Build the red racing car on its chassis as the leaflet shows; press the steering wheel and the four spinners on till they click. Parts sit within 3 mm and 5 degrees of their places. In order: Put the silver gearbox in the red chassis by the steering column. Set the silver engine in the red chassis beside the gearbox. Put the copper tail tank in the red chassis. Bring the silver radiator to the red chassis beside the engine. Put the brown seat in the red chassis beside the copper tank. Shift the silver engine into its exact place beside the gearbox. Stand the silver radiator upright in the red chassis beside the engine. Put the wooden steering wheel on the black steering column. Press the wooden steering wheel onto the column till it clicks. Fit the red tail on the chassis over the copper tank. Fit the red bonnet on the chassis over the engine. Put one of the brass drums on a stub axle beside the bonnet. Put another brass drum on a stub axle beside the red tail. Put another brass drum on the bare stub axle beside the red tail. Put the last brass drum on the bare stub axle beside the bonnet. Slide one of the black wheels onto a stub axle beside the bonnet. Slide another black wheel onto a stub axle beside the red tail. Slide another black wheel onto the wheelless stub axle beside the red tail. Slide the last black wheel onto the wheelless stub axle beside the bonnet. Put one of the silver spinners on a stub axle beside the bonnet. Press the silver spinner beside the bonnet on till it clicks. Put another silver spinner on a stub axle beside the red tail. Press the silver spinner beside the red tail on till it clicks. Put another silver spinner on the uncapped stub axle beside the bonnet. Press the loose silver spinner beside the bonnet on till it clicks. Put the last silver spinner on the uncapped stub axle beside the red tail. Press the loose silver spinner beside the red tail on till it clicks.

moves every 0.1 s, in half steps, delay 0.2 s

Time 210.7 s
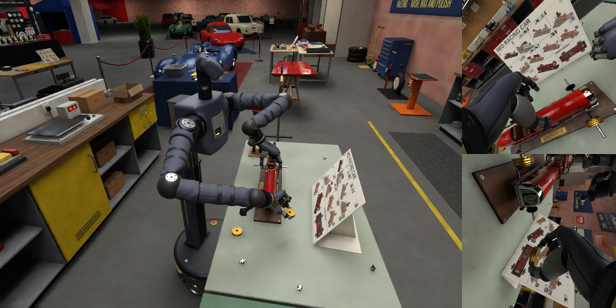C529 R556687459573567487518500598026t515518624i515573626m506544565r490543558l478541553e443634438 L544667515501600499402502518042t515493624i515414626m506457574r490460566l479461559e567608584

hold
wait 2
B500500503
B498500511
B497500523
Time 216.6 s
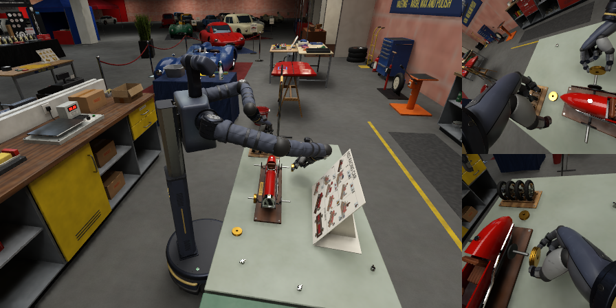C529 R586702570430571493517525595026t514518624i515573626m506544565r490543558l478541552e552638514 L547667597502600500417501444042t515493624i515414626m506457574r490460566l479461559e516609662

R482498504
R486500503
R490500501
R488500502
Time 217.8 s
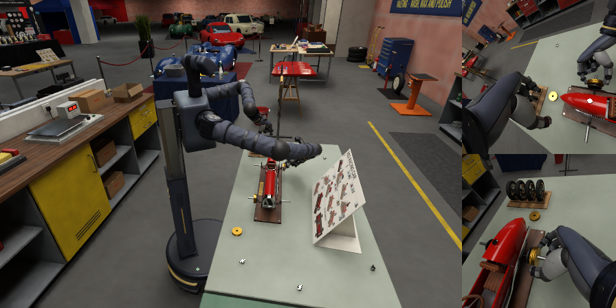C529 R573702572430571493517525595026t514518624i515573626m506544565r490543558l478541552e549637502 L547667597502600500417501444042t515493624i515414626m506457574r490460566l479461559e515609662

Rt501505500i500495499
Rt500502500i500498500
Rt499499500i500501500
Rt500498500i501502500
Rt500497500i500503500
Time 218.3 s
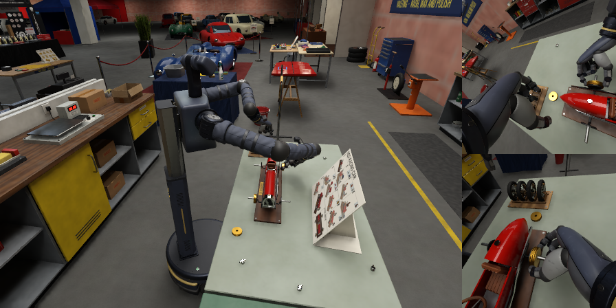C529 R573702572430571494517525595027t515517624i515574626m506544565r490543558l478541553e549637502 L547667597502600500417501444042t515493624i515414626m506457574r490460566l479461559e516609662

Rt500496500i500504500
Rt500496500i500507500m500499504r500498503l501499502
Ri500505500m500500506r500498504l501498503
Rt501499500m500500506r500500504l500499502
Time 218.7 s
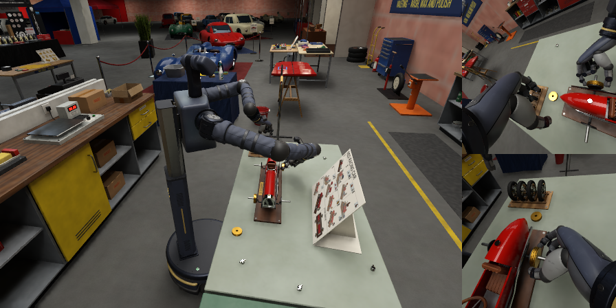C529 R572702572430571494517525595032t514514624i515578626m506544565r490543558l478541553e549637502 L547667597502600500417501444042t515493624i515414626m506457574r490460566l479461559e516609662

Rm500500505r500501503l500500502
R500498500r500500502l500500502
R506492500m500500502r500500502
R513486502m500500501l500500502
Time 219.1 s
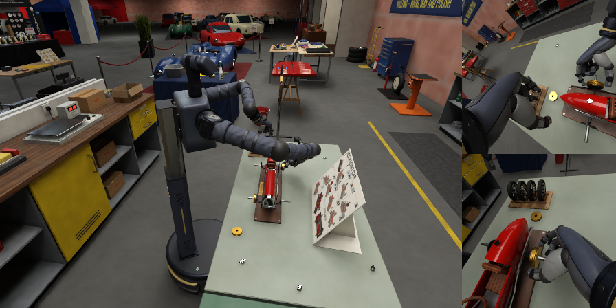C529 R572702572430571494517525595036t515512624i515581626m506544572r490542563l478540556e549637502 L547667597502600500417501444042t515493624i515414626m506457574r490460566l479461559e516609662

R520478503m500500501r500500502l500500502
R527472503r500499501
R537462504
R542456504r500499501
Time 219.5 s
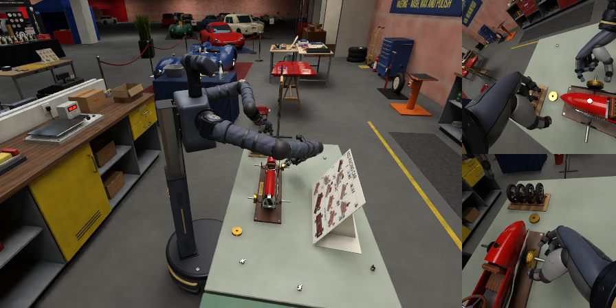C529 R576698572430571494517525595035t515512624i515581626m506544574r490542565l478540559e550637503 L547667597502600500417501444042t515493624i515414626m506457574r490460566l479461559e516609662

R527470503
R509490501
hold
hold
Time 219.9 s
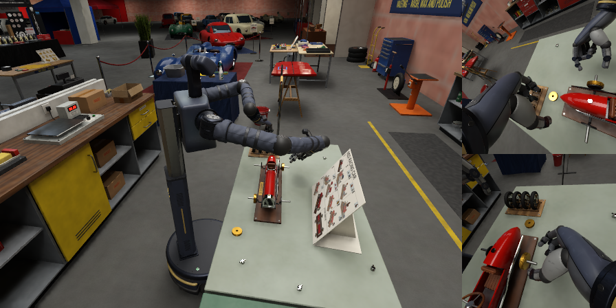C529 R583691573430571494517525595035t515512624i515581626m506544574r490540566l478540559e552634508 L547667597502600500417501444042t515493624i515414626m506457574r490460566l479461559e516609662

hold
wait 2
R502502499
Re501492502
hold
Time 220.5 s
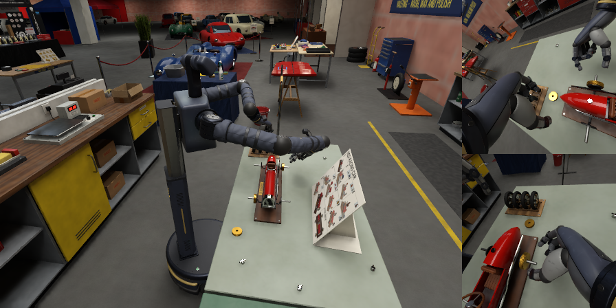C529 R583691573430571494517525595035t515512624i515581626m506544574r490540566l478540559e552634509 L547667597502600500417501444042t515493624i515414626m506457574r490460566l479461559e516609662

hold
hold
R490478519499508492500t500497500i500503500 L501502527500506500500
R480456539498518484500 L504504558500512500500
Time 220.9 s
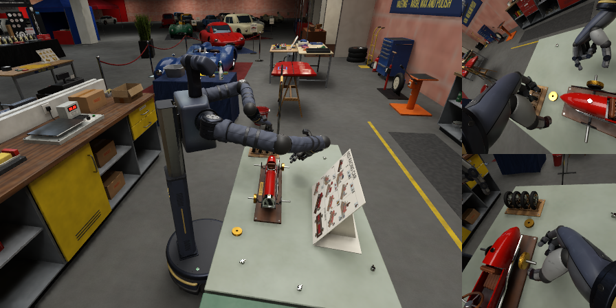C529 R583692573430571494517525595035t515512624i515581626m506544574r490540566l478540559e552633509 L547667597502600500417501444042t515493624i515414626m506457574r490460566l479461559e516609662

R469442556498528475500 L501506587500520500500
R462442567497538469500 L502506606500526500500e438500616
R458456572496542465500 L505508615498532501500e418500621
R457474575494542466500 L507508614501534502500e405500615
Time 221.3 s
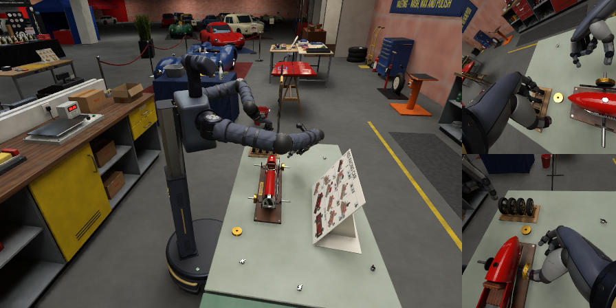C529 R580684580438579501532524592039t515510624i515584626m506544574r490540566l478540559e550627501 L548668608501600500412501452042t515493624i515414626m506457574r490460566l479461559e510609675

R461494569494538470500 L506508606501532502500e404506598
R465508563491534474500 L505506598500528500500e404510583
R468524558489536474500e520482555 L505506596500526500500e407510567
R469540556487538475500e524514568 L505508598500524500500e411508553
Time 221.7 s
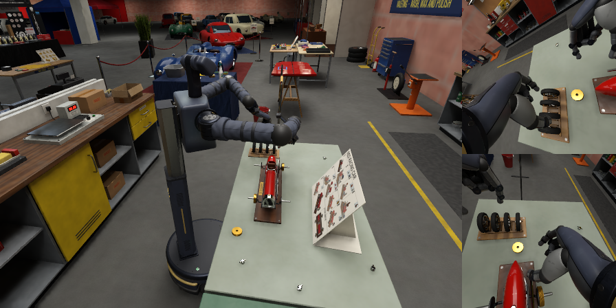C529 R572679597462592512563516576040t515509624i515584626m506544574r490540566l478540559e549614498 L549669633500600500403500475042t515493624i515414626m506457574r490460566l479461559e490609700

R473552554484538474500 L506506587500520500500e425508540
R476568551482540473500 L503504550
R479578548482538474500 L501502515
R486578533485530482500
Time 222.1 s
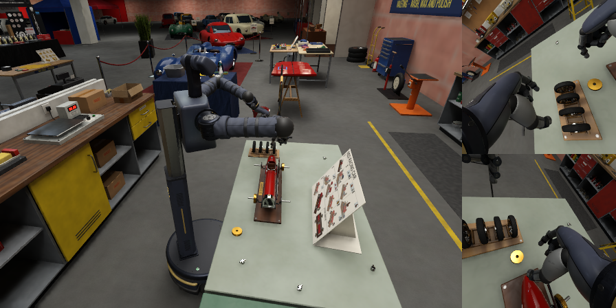C529 R566687609484598509583509555040t515509624i515584626m506544574r490540566l478540559e554613513 L550671653500600500400500493042t515493624i515414626m506457574r490460566l479461559e471611712

R495564515490520489500
R497534503e498520530
Re500498511
hold
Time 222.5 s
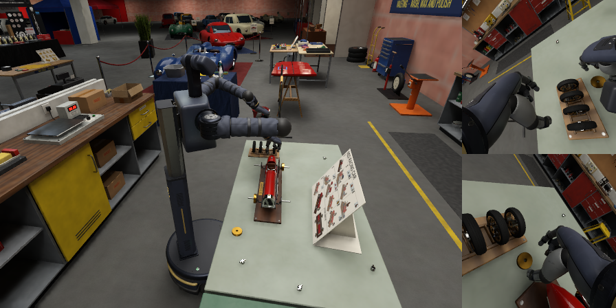C529 R563703616499600500594501535040t515509624i515584626m506544574r490540566l478540559e556624533 L550671656500600500400500493042t515493624i515414626m506457574r490460566l479461559e470612713

hold
R502524499499500498500
R504546499
R501552497
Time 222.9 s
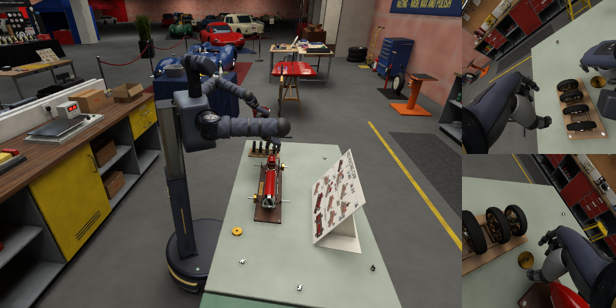C529 R562704616499600500594501534040t515509624i515584626m506544574r490540566l478540559e556623535 L550671655500600500400500493042t515493624i515414626m506457574r490460566l479461559e470612712

R499544498
R498536501
R500526500
R497514499
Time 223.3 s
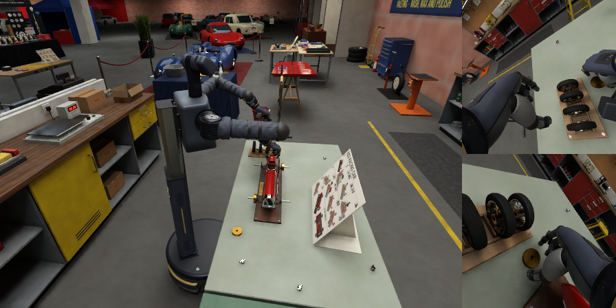C529 R563714616500600499594500534040t515509624i515584626m506544574r490540566l478540559e555631536 L550671655500600500400500493042t515493624i515414626m506457574r490460566l479461559e470612712

R500504500
Re500494506
hold
Ri500501500
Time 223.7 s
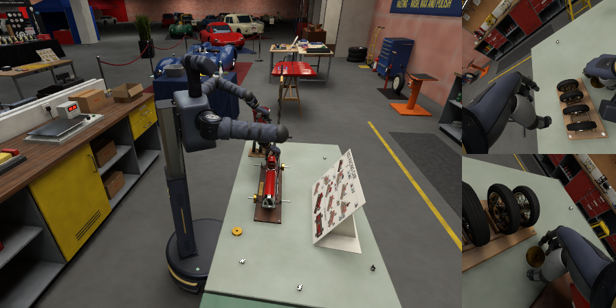C529 R563718616500600500594500534040t515509624i515584626m506544574r490540566l478540559e555633537 L550671655500600500400500493042t515493624i515414626m506457574r490460566l479461559e470612712

Rt500505500i500497500
Rt500506500i500496500
Rt500505500
Rt500504500i500495500
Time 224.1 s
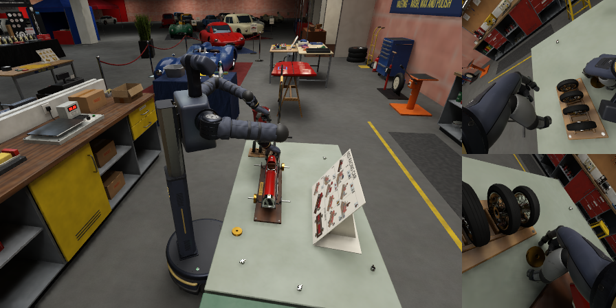C529 R563718616500600500594500534038t515511624i515584626m506544574r490540566l478540559e555632537 L550671655500600500400500493042t515493624i515414626m506457574r490460566l479461559e470612712

Rt500503500
Rt500503500i500495500
Rt500503500i500495500
Rt500504500i500495500
Ri500494500
Rt500504500i500494500
Rt500502500i500496500
Rt500507499i501491498m500500498r500500498l501500499
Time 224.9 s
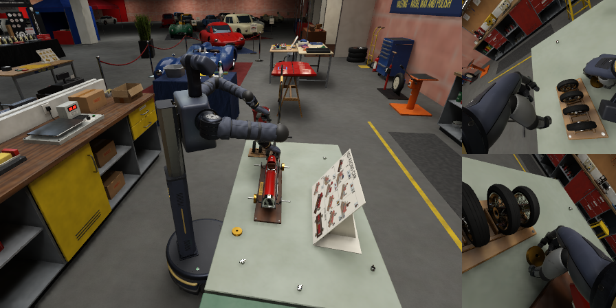C529 R563718616501600500594500534026t515519624i514576626m506544574r490540566l478540559e555632537 L550671655500600500400500493042t515493624i515414626m506457574r490460566l479461559e470612712

Rt501513498i502485497m500500497r500500497l501500497
Rt501514497i502485497m500500497
Rt501516497i502485497m500500497r500500497
Rm500500497r500500497l500500498
Rt501515497m500500497l500500498
Rm500500497r500500497l500501498
